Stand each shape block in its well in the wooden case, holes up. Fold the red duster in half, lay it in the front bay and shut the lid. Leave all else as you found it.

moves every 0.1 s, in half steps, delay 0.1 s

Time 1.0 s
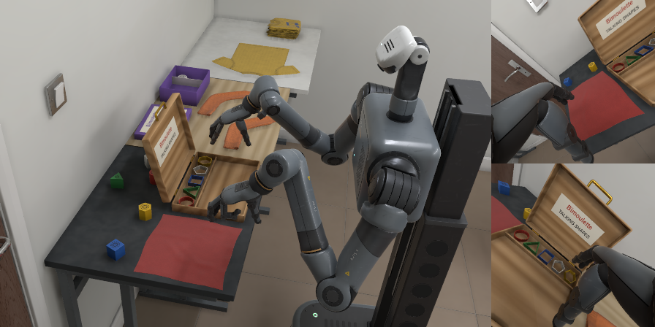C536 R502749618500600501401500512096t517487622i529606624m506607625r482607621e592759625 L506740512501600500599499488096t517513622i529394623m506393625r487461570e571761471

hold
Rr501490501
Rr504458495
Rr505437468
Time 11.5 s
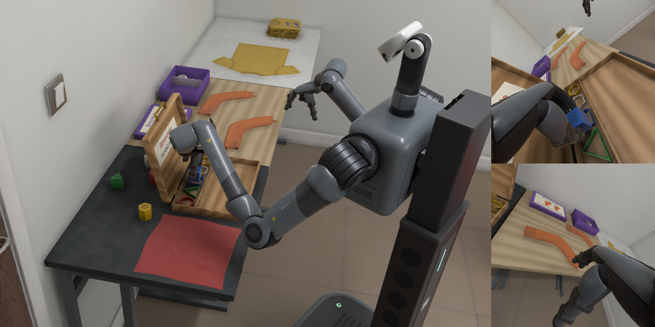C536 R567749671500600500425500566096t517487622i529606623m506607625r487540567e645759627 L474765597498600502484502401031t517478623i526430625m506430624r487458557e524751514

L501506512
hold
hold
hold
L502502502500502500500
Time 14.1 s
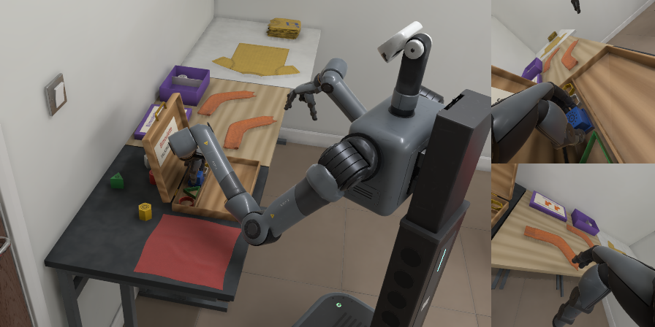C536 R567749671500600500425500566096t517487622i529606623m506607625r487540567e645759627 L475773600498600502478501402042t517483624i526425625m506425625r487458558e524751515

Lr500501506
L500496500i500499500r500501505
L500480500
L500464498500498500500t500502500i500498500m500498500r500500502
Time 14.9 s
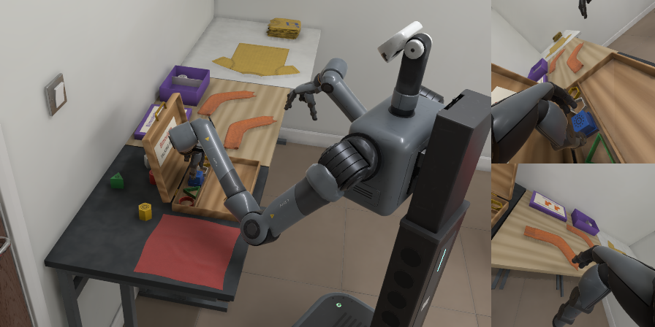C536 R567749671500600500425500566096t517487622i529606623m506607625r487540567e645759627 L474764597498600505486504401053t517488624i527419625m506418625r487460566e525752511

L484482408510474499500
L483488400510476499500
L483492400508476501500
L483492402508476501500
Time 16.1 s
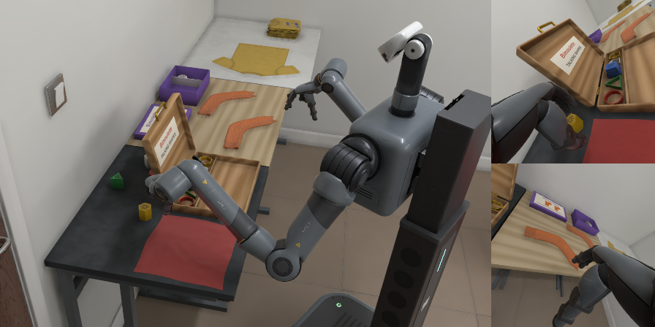C536 R567749671500600501425500566096t517487622i529606623m506607625r487540567e645759627 L450761550491598518546520413054t517488624i527418625m506418625r487460566e538757492

L453518530496478500500
L474514520498484500500
L491508511498490502500
hold
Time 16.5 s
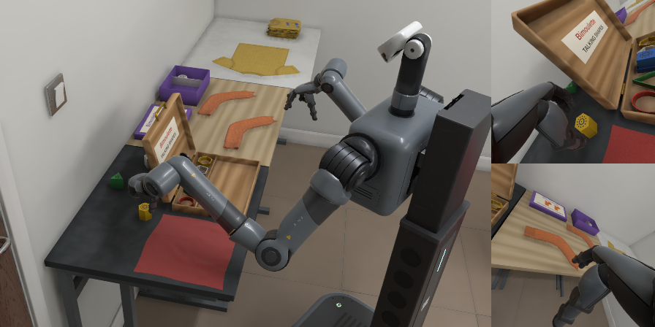C536 R567749671500600500425500566096t517487622i529606623m506607625r487540567e645759627 L439765555490598514560517422054t517488624i527418625m506418625r487460566e533756499

hold
hold
L498518504
L495534508t500497500i500503500m500503500
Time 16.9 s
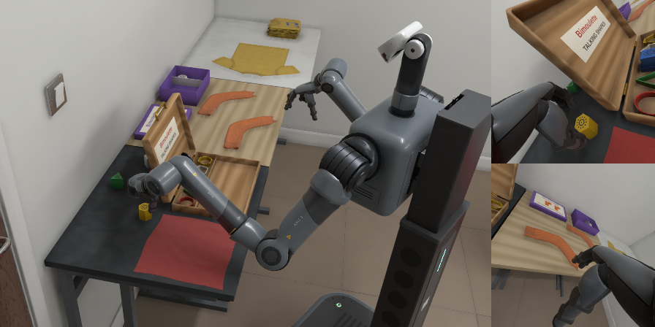C536 R567749671500600500425500566096t517487622i529606623m506607625r487540567e645759627 L439765555489598513561517423054t517488624i527418625m506418625r487460566e533756499

L495540508500502500500t500494500i500502500
L497536508t500498500
L500522504i500501500
Lt500501500
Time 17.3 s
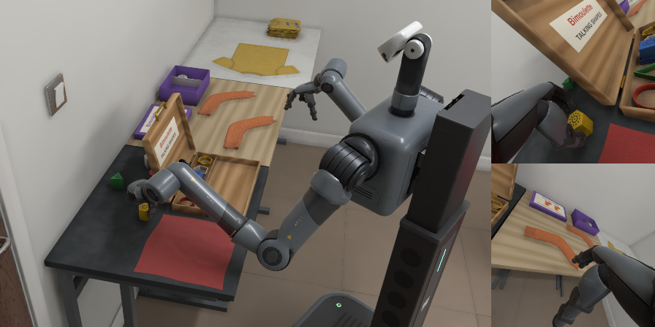C536 R567749671500600500425500566096t517487622i529606623m506607625r487540567e645759627 L438773557489598514561517423048t517485624i527420625m506420625r487460566e534757500

L500500500
Lt500498500i500503500m500503500
Lt500495500i500505500m500506500
Li500505500
Lt500496500i499505500m500506500
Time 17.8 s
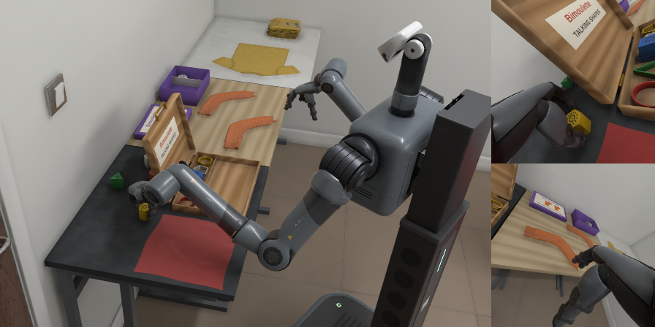C536 R567749671500600500425500566096t517487622i529606623m506607625r487540567e645759627 L438774557489598513561517423042t517483624i526424625m506425625r487460566e534757500

Lt500496500i499506500m500506500
Lt500496500i499506500m500506500
Lt500501500i500503500m500501500
Lt501494499i500502499m500503499
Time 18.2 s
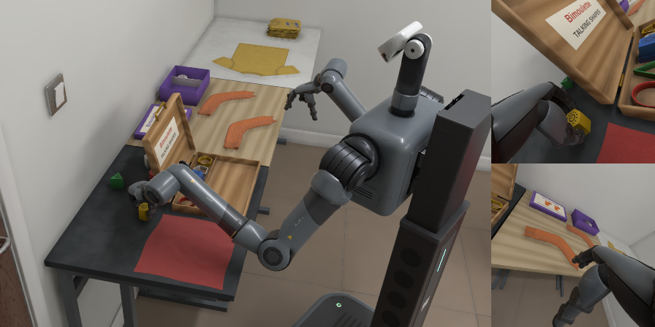C536 R567749671500600500425500566096t517487622i529606623m506607625r487540567e645759627 L438774557489598514561518423035t517481624i526430625m506430625r487460566e534757500

Lt501487498i500505499m500505498r500500497
Lt501482496i499507498m500507497
L500498500m500507497r500500497
L500486500t501483496i499509498m500509497r500500497
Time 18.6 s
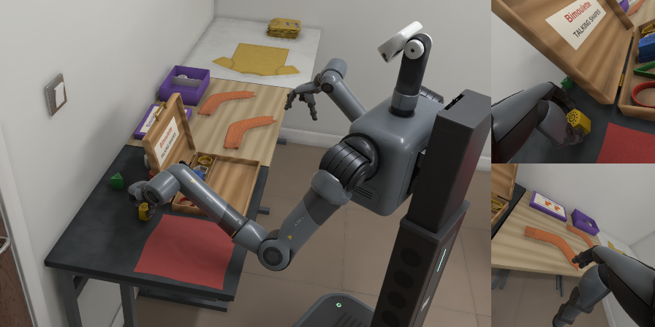C536 R567749671500600500425500566096t517487622i529606623m506607625r487540567e645759627 L438774557489598513561517423033t517479624i526430625m506430625r487460564e534757500

L500474500r500500497
L500480500r500500497
hold
Lr500499497
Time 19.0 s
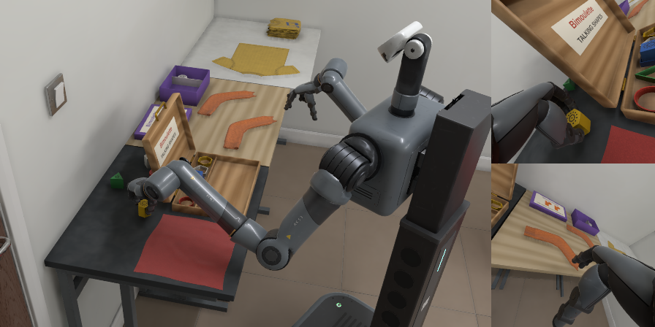C536 R567749671500600500425500566096t517487622i529606623m506607625r487540567e645759627 L438771557489598513561517423032t516479623i526430625m506430624r487460561e533757500

hold
L504498498e503502506
L519486488506502501500t502483497r500499499
L536474475510504501500
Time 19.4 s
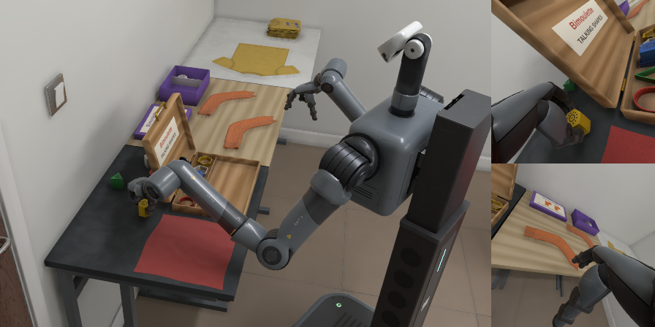C536 R567749671500600500425500566096t517487622i529606623m506607625r487540567e645759627 L439769556489598515560519423032t516479623i526431625m506431624r487459557e535757500

L559468467512506501500
L579468471510506503500
L587468492506508503500
L587468516504510502500
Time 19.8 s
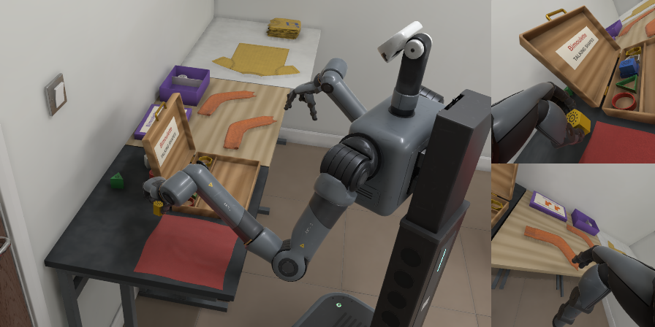C536 R567749671500600500425500566096t517487622i529606623m506607625r487540567e645759627 L455762551487597523556526421032t516479624i526431625m506431624r487458557e547762493

L576472547502512500500
L562478572500512500500e510508523
L545484586498510500500
L534488595498510498500
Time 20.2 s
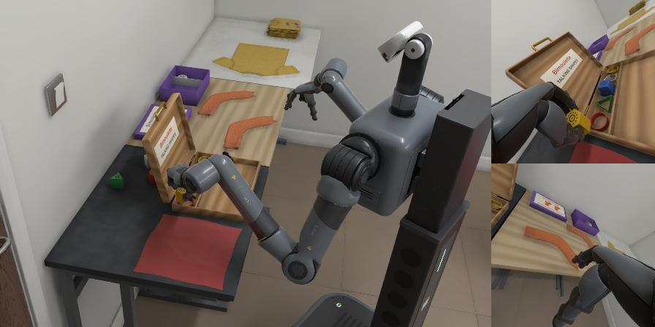C536 R567749671500600500425500566096t517487622i529606623m506607625r487540567e645759627 L469757565488596524549526417032t516480624i526431625m506431624r487458557e550764497

L527492599498510498500
L521496598498510500500
L519498598496508500500
L517502600496508500500
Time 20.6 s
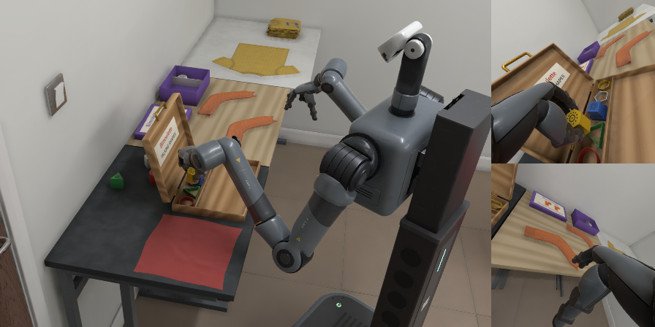C536 R567749671500600501425500566096t517487622i529606623m506607625r487540567e645759627 L474756584491597522544524414032t516480624i526431625m506431624r487458557e546763504

L515506600498508500500e479492560
L515508600498508500500e482490563
L515512600496508500500
L516516596496508500500e470480542
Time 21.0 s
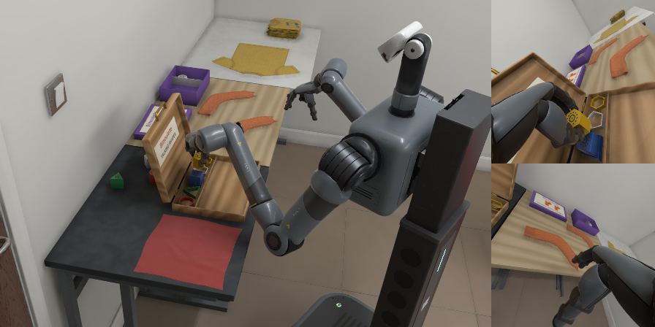C536 R567749671500600501425500566096t517487622i529606623m506607625r487540567e645759627 L477758609493598519538520410032t516479624i526431625m506431624r487458557e539760520

L516522590498508500500e465476529
L513528579496510500500
L509530559496510500500
L509530539498508500500
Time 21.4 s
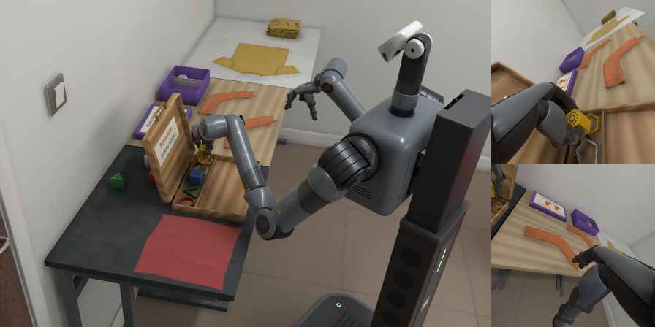C536 R567749671500600501425500566096t517487622i529606623m506607625r487540567e646759627 L480763625494598516533517407032t516479624i526431625m506431624r487458557e534756525

L504518518
hold
L500500498
hold
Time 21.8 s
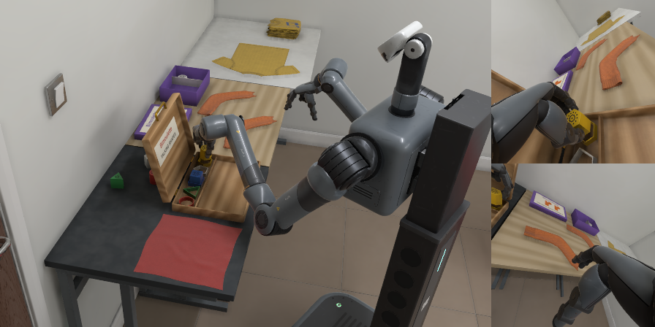C536 R567749671500600500425500566096t517487622i529606623m506607625r487540567e646759627 L481766629495599516530517406032t516479624i526431625m506431624r487458557e533755528

hold
L496504498498500502500
L494508495
L496510496498498500500
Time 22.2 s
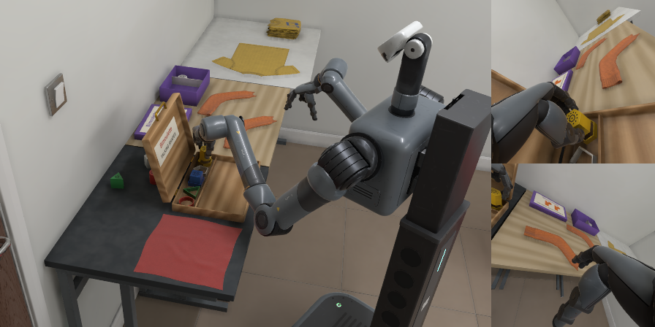C536 R567749671500600500425500566096t517487622i529606623m506607625r487540567e645759627 L481767628494599515530516406032t516479624i526431625m506431624r487458557e533755528

L498514498
L500516500
L500514500t503482496m500507498r500499499
L500514500
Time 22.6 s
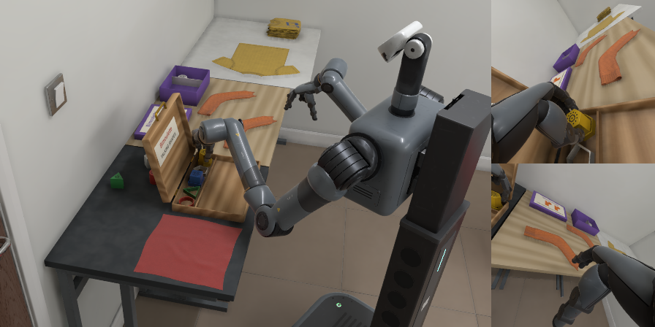C536 R567749671500600500425500566096t517487622i529606623m506607625r487540567e645759627 L480770628494599515531516406032t517479624i526431625m506431624r486458557e534755527

L500516498
L500510498
hold
hold
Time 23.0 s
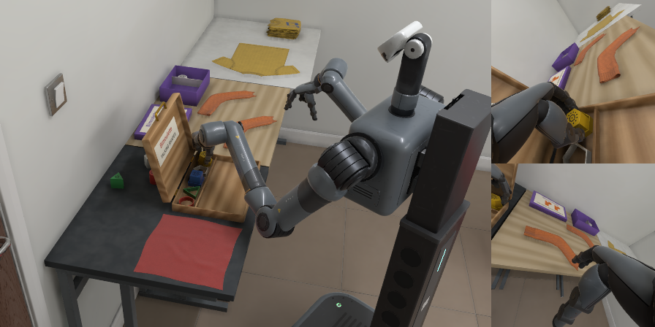C536 R567749671500600500425500566096t517487622i529606623m506607625r487540567e646759627 L480773628494599515531516406032t517479624i526430625m506430625r486457556e535756527

hold
R479490486500498500500t500505502i499495501m500494500 Lt501491498i500504499m500504499
R454480474502494502500t500511502i499489501m500489500 Lt500501500i500501500m500501500
R435474464502492502500t500511502i499488501m500488500 Li500499500m500499500
R425470457502492502500t500511500i499488500m500488500 Lt500501500i500498500m500498500
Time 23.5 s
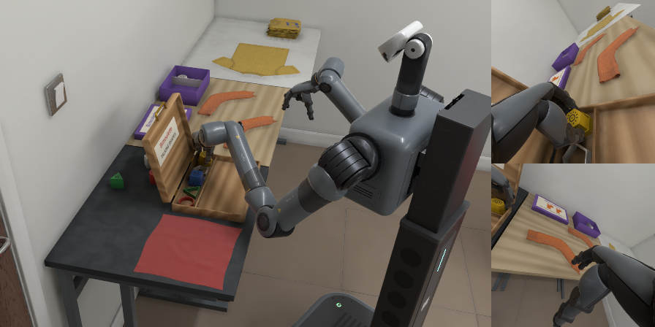C536 R562747669500600501424499564091t517492623i528599625m506601625r487540567e642759628 L480772628494599515531516406034t517480624i526430625m506430625r486457556e535756527

R420464453504492504500t500510500i499489500m500488500 Lt500502500i500497500m500498500
R420464451502490504500t500509500i499489500m500488500 Lt500503500i500497500m500498500
R418466451502490504500t500511500i499489500m500488500 Lt500504500i501493500m500495500r500501504
R418466453502490504500t500510500i499489500m500488500 L500498500t500501500i501494500m500497500r500501505
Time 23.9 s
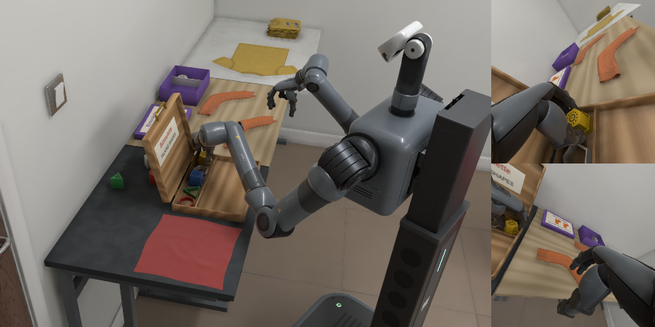C536 R542738657497600502419496558059t517507624i527582625m506583625r487540567e624753632 L480772628494599515531516406039t517483624i526428624m506427625r486457556e535756527

R418466453502490504500t500509500i500495500m500495500 L500480502t500501500i501492500m500496500r500501505
R418466453502490504500t500509500i500495500m500495500 L500462500i500497500r500501505
R420466453504490504500t500506499i500494499m500495499r500500499 L497458486500494500500i500500501r500501505
R418466453504490504500t500500499i500497500m500498500e448454517 L495464467498488500500i500501501r500501504
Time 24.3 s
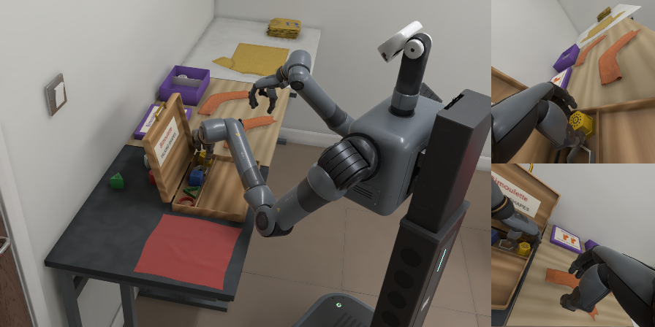C536 R526732648495600503415494553041t517518624i526575625m506575625r487540567e613748633 L480769628494599515531516406046t517484624i527420624m506422625r487459562e534755528

R418466453502490504500t500502500i500499500m500499500e452448522 L489476441498486500500i500501500
R420468453502490504500t501513498i500494499m500494499r500500498e452444522 L485484416498486500500
R420468451501490506500t500501500i500501500m500500501r500500501e453444512 L486490404498486498500
R418466453501490506500t499498500m500502500r500500501e453438510 L489490401496486498500
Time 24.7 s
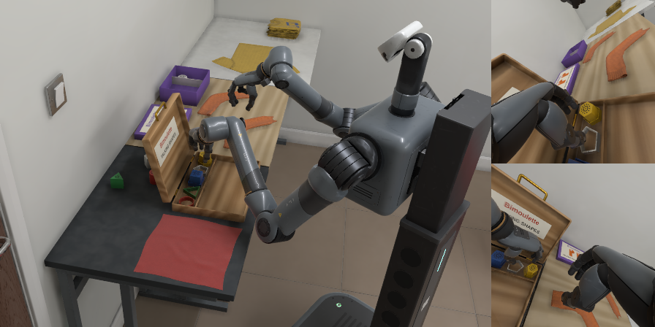C536 R508725638493600505412491546030t517524623i526570624m506571624r487540566e600737636 L478763616493599513540515410046t517485624i526422625m506422625r487460566e535757521

R418466453499490506500t499495501e453430510 L491490399496486498500
R420468455500490504500m500501500e455426506 L493492399498486498500
R420466455502490504500e456420500 L493490399498486500500
R418466453501490506500e457418492 L491490399498486500500
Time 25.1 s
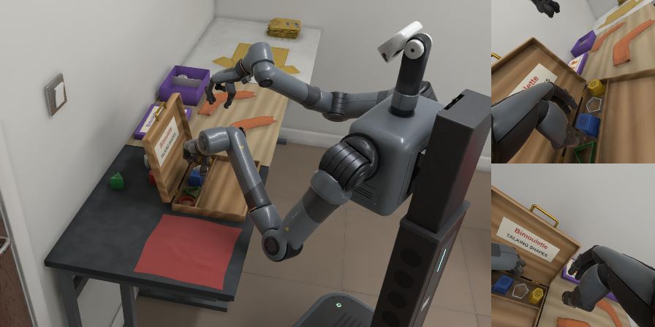C536 R487717627489599506408488538034t517522624i526572625m506572625r487540567e587717637 L476760591493599511551513415046t517485624i526422625m506422625r487460566e541761505

R418466453499490506500e459416484 L489490399496486498500
R418466453499490506500e460406478 L485490400496486498500
R418466455499490506500e461410462 L474492403496484498500
R420466457499490506500 L464494408496484496500
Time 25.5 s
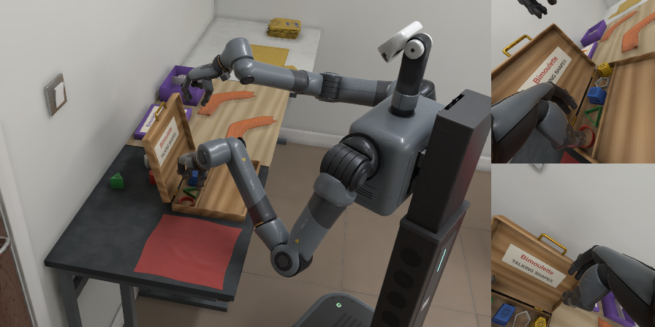C536 R471710617486599506406485532034t517522624i526572625m506572625r487540567e580702634 L473758571492599509559511420046t517485624i526422625m506422625r487460566e545762497

R422470457501490506500 L449498415495484493500
R425478457501488506500e466446411 L436502424495484493500
R441488467499488506500e476452426 L427506441495484493500e464486503
R460496480499490506500e487466441 L423510459493486493500
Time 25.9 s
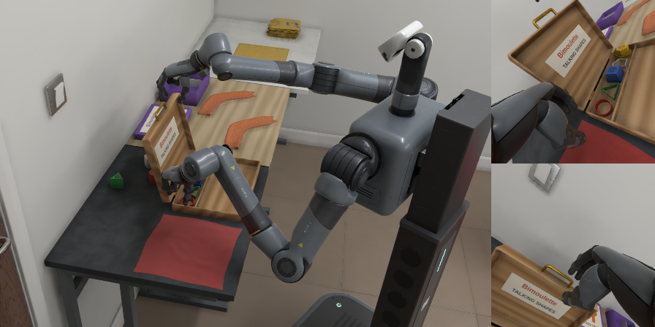C536 R452703607483598505404482523034t517522624i526572625m506572625r487540567e570684613 L461758550496600504570506429046t517485624i526422625m506422625r487460566e541759492

R478500494499494506500 L434508478492490495500
R492500499 L451504490494492497500
L474502496
hold
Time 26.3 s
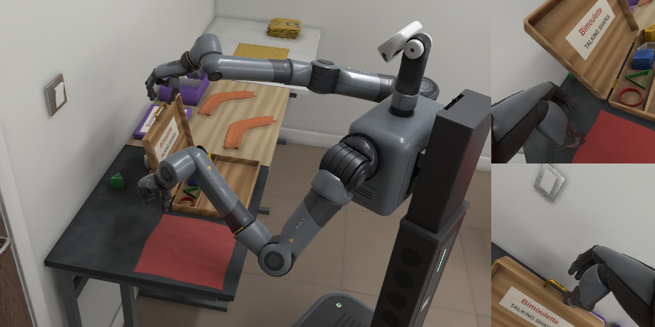C536 R448703605480598504404479520034t517522624i526572625m506572625r487540567e569682608 L448760546500600500575500434046t517485624i526422625m506422625r487460566e533755494

hold
hold
L500500502
hold
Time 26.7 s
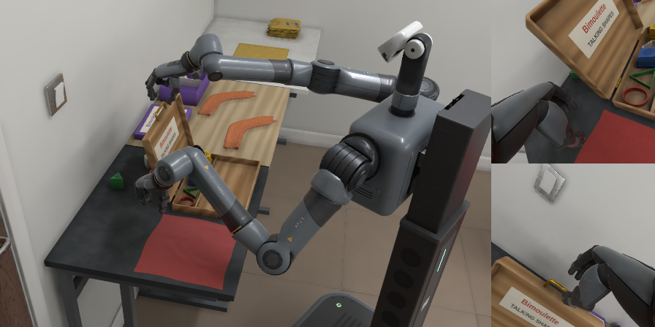C536 R448703605479598504404479520034t517522624i526572625m506572625r487540567e569683609 L447760545500600500575500434046t517485624i526422625m506422625r487460566e533755494

R498510504t500501500i500498500m500498500 Lt500505500i500495500m500495500
R495530508t500505499m500498499r500500499e500506504 Lt500507500i501493500m500492500
R493542509t500503500i500498500m500498500r500501500e499506506
R491542509t500504500i500495500m500495500r500500501e498508498 Lt500504500
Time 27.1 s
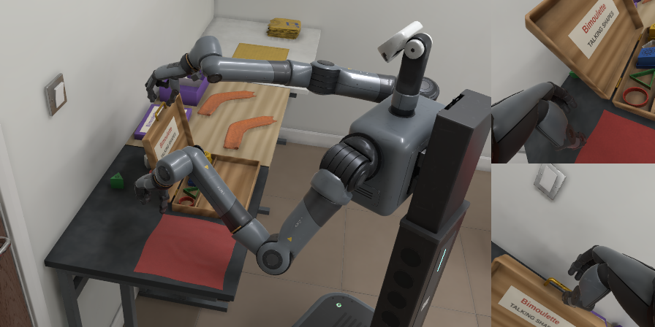C536 R447708606480598504404479520030t517524623i526570625m506570624r487540566e569684609 L447760546500600500575500434057t517490624i527416625m506416625r487460566e533755494

R494530503t500503500r500500501e498506496
R498514500t500504500i500495500m500495500e498504498
Rt500503500i500495500m500495500e498498500
Rt500503500i500495500m500495500
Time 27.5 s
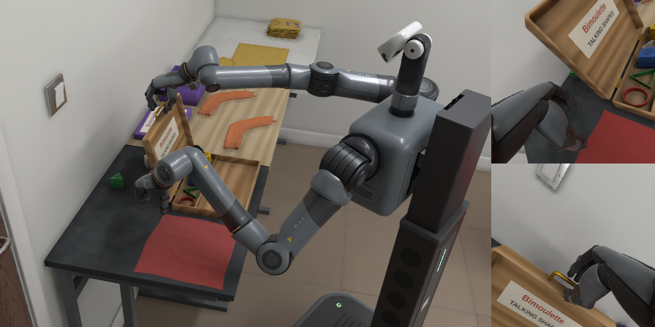C536 R446713607480598504404479520020t517528623i525565625m506565625r487540567e569684608 L447760546500600500575500434061t517492624i527415625m506414625r487460566e533755494

Rt500504500i499495500m500495500
Rt500504500i499494500m500495500
Rt500504500m500496500
Rt500504500m500497500
